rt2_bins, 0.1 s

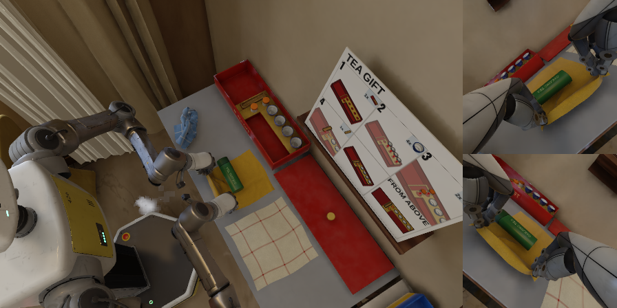R 492 -79 56, 0 0 -100, 99 12 0, 0, tips 18 46 135, 26 56 136, 6 56 137, -11 52 131. L 495 83 55, 0 0 -100, -99 10 0, 0, tips 17 -43 135, 19 -57 136, 6 -52 136, -11 -51 132. Base. Camera 448 -347 1169, 14 37 -92, 88 -48 -6

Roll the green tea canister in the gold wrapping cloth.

0 124 128 122 128 128 128 255 128 128 128 128 128 128 128 128 128 128 128 128 125 128 122 128 128 128 254 128 128 128 128 128 128 128 128 128 128 128 128 128 128 128
